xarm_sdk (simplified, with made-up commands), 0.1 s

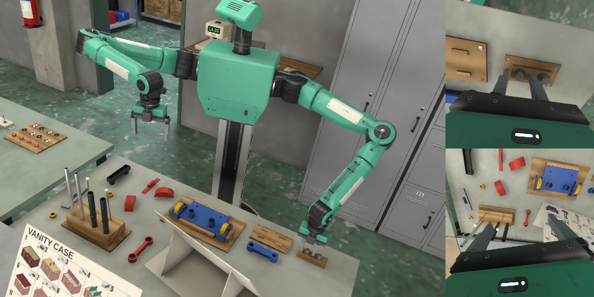R 485 -221 422, 0 0 -100, -10 99 0, 110. L 464 456 32, 1 -1 -100, 21 98 0, 40. Base. Camera 1537 269 1141, -82 -16 -55, -26 96 10
right.set_servo_cartesian([485.0, -220.6, 422.4, 179.8, -0.2, -174.2])
right.set_gripper_position(850)
left.set_servo_cartesian([464.3, 456.2, 32.3, -179.7, 0.5, 167.8])
left.set_gripper_position(310)
base.move(0.0, 0.0, 0.0)

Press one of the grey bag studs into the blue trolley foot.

right.set_servo_cartesian([484.7, -220.7, 422.5, 179.8, -0.2, -174.2])
left.set_servo_cartesian([464.2, 456.0, 33.0, -179.7, 0.5, 167.8])
